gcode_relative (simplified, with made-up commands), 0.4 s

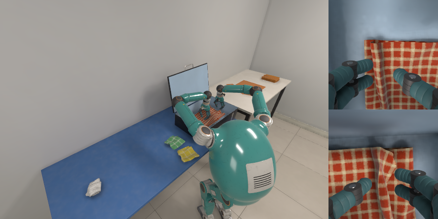R 615 -242 99, 8 -19 -98, -90 -43 1, 29, tips 0 -24 146, 12 23 146, -12 22 146. L 466 11 127, 0 0 -100, 91 42 0, 25, tips 0 22 145, 12 -21 146, -12 -21 146. Base. Camera -578 661 1011, 80 -21 -56, -26 -97 -1

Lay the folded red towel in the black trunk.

T1 G91 G1 X0.0 Y9.7 Z-41.0 A3.4 B1.3 C0.0 S29.4
T2 G91 G1 X0.0 Y0.0 Z0.0 A0.0 B0.0 C0.0 S25.5
